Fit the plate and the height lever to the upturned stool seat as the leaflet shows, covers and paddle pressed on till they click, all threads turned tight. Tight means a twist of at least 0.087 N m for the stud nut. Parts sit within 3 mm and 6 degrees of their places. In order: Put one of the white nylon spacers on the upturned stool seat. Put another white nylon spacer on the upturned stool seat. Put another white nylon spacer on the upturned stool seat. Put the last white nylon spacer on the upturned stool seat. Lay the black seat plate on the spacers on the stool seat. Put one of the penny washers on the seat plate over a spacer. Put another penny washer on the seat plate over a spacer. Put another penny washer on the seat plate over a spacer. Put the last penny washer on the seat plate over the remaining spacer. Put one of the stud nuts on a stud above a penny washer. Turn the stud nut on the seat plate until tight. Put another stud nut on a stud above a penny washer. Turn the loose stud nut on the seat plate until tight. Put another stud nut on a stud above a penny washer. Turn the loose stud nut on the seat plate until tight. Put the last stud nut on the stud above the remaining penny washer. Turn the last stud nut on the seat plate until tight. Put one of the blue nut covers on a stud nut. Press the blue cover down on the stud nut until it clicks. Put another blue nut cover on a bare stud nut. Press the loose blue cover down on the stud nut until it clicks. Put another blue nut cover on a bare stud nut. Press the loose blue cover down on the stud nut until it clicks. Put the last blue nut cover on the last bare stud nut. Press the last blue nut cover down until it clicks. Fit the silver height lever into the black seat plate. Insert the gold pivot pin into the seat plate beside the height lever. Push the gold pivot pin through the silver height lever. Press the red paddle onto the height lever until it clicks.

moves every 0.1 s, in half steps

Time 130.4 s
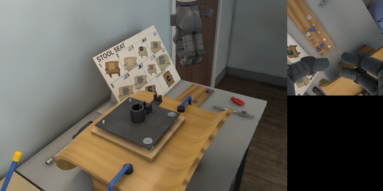C533 R530588435500600499525499403019t500478659i515520660m485520660e636466430

R543516598
R542522596503496499500
R541530593
R539540589503498502500
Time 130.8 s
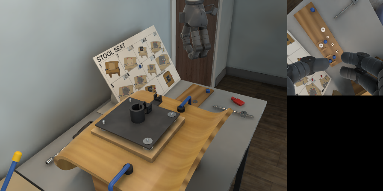C533 R539593456500600499527499404019t500478659i515520660m485520660e640468430

R535556580503498502500
R529572565503496499500
R521588544
R509600524503498499500
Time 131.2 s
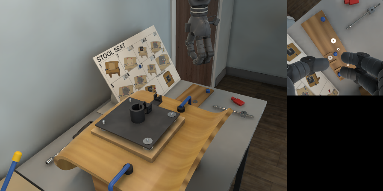C533 R546609471500600499529499404019t500478659i515520660m485520660e640474435

R503604506502498501500
R501606498502496501500
R499598497e460542530
R499586497503498499500e458534524
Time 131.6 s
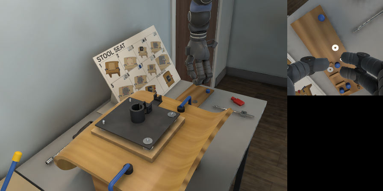C533 R546632472500600499531499405019t500478659i515520660m485520660e634484441

R501570498e465532521
R502552497502498501500
R502532497
R501512498
